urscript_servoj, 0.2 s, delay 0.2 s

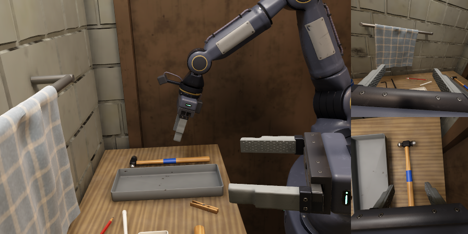R joints -49 36 -32 98 0 39 -3, 502 -30 106, 30 13 -95, 41 -91 0, 70. L joints 37 -39 -50 137 65 65 54, 211 424 270, 99 10 -7, 10 -99 4, 110. Torso joints 427. Camera 143 786 468, 38 -86 -33, -92 -39 -5
servoj([-0.8559, 0.6287, -0.5599, 1.7188, 0.0077, 0.6725, -0.0594]) # right
rq_move(93) # right
servoj([0.6511, -0.6890, -0.8790, 2.3943, 1.1399, 1.1266, 0.9503]) # left
rq_move(0) # left
set_torso([0.427])

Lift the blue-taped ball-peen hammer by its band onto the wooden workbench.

servoj([-0.8884, 0.6079, -0.5901, 1.7133, 0.0159, 0.7074, -0.0661]) # right
servoj([0.6519, -0.6893, -0.8781, 2.3941, 1.1397, 1.1265, 0.9512]) # left
